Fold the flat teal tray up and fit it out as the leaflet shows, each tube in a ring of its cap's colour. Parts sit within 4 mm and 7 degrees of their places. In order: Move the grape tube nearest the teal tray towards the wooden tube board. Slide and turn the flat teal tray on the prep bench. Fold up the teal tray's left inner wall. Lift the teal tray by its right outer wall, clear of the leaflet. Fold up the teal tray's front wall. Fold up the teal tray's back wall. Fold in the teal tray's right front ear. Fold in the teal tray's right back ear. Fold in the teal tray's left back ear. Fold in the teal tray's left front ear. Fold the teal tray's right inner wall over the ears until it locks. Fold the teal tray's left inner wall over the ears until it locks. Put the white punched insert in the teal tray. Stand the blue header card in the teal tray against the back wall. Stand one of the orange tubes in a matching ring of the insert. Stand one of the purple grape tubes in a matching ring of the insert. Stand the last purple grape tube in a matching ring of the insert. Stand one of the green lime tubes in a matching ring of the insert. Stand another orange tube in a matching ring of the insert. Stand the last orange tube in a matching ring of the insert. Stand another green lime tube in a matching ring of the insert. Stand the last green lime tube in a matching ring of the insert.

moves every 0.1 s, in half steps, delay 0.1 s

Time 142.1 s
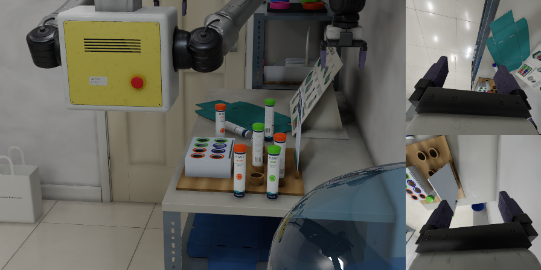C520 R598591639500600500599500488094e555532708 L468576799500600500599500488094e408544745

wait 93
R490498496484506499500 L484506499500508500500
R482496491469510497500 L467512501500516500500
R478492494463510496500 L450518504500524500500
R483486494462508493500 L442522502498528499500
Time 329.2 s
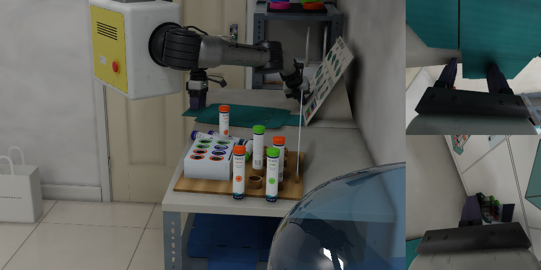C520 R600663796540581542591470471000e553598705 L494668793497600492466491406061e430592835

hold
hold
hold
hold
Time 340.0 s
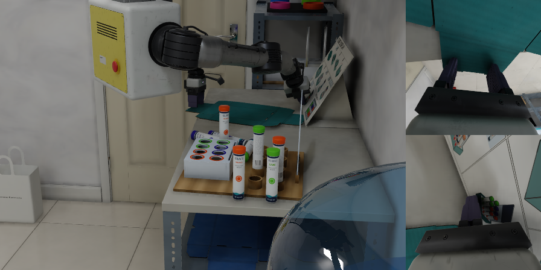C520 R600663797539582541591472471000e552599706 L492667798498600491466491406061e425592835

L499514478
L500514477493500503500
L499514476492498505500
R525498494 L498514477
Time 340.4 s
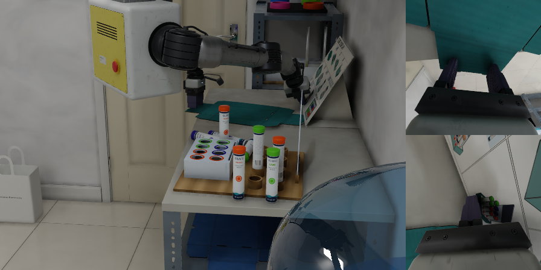C520 R600663797539582541591472471000e552599706 L491667796498600491467491406061e425592835

L499514478
L499514478495500504500
L499514478495498504500
L498514477492498505500
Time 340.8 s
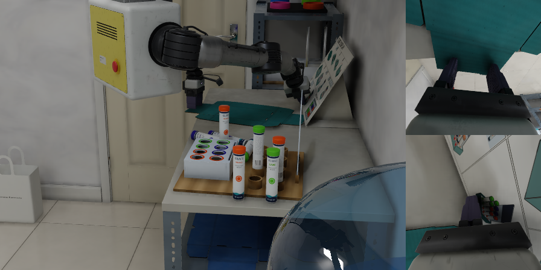C520 R600663797539582541591472471000e552599706 L490667794499600491469491405061e425592835

L497514479
L497514479493498503500
L497514479
L497514479494498506500
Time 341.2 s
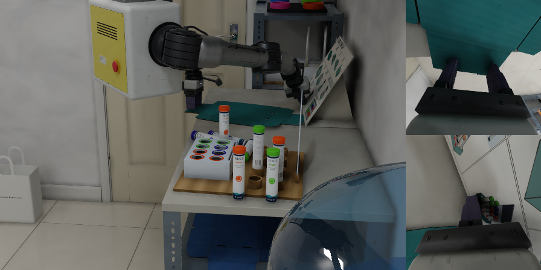C520 R600663797539582541591472471000e552599706 L490667792499600491470491405061e425593835

L497514479
L497514479494498506500
L497514479
L497514479492498505500
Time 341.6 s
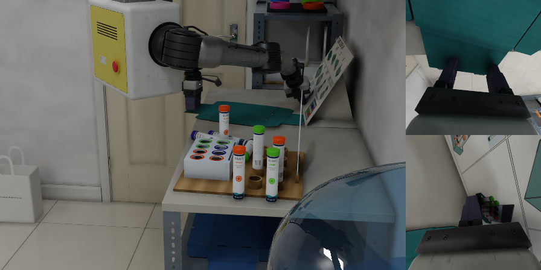C520 R600663797539582541591472471000e552599706 L489667790499600491472491404061e425593835

L498514477
L498514477495498504500
L498514477495498504500e510504499
L498514480e510502499
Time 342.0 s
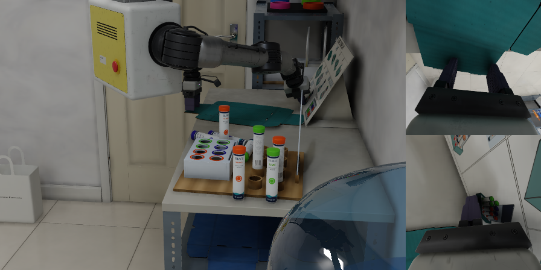C520 R600663797539582542591472471000e552599706 L488667788499600491474491404061e425593835

L498514480494498506500
L498514480
L499514483
L499514483493500503500
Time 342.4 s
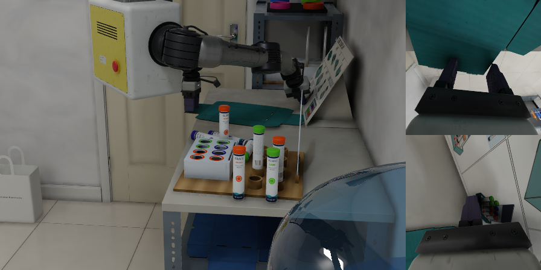C520 R600663797539582542591472471000e552599706 L488667786499600491475491404060e426593835

L499514483493498503500
L499514483
L501514484
L501514484495498504500
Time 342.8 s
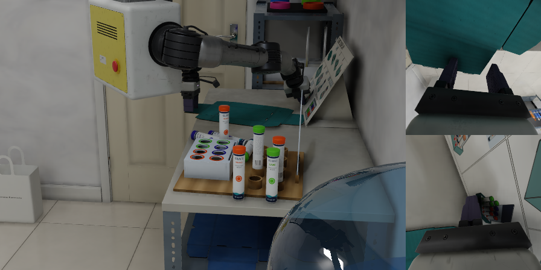C520 R600663797539582542591472471000e552599706 L487667785500600490476490403060e426594835

L501514484
L501514484
L501514484
L502514485495498504500
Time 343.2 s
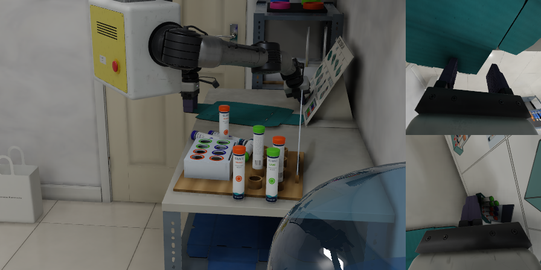C520 R600663797539582542591472471000e552599706 L486667783500600491477491403060e427594835

L502514485
L501514484492498505500
L501514484
L501514484
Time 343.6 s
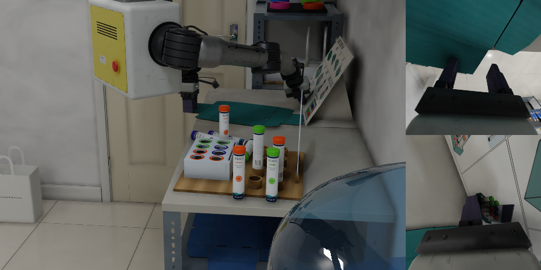C520 R600663797539582542591472471000e552599706 L486667782500599490479490403060e427595835

L501514484495500504500
L502514485495498504500
L502514485
L502514485
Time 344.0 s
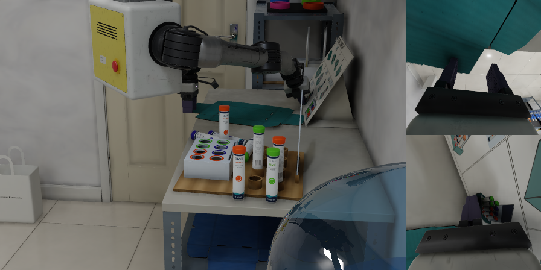C520 R600663797539582542591472471000e552599706 L486667780500600491481491402060e428595835

L502514485493500503500
L502514485493498503500
L502514485
hold
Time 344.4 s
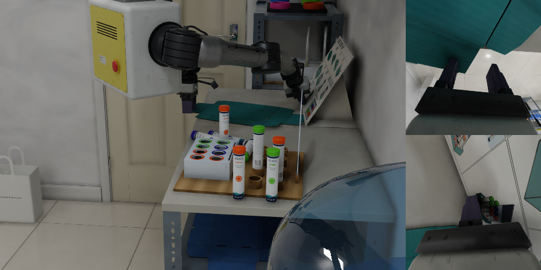C520 R600663797539582542591472471000e552599706 L485667779500600490482490402060e428596835

hold
hold
hold
hold
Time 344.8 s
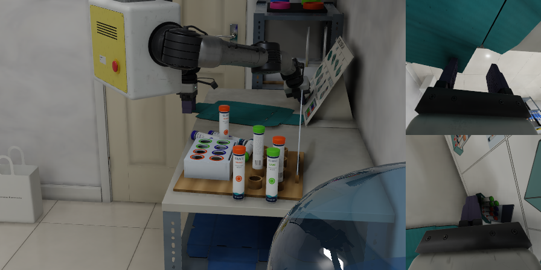C520 R600663797539582542591472471000e552599706 L485667779500599490482490402060e428596835

hold
hold
hold
hold
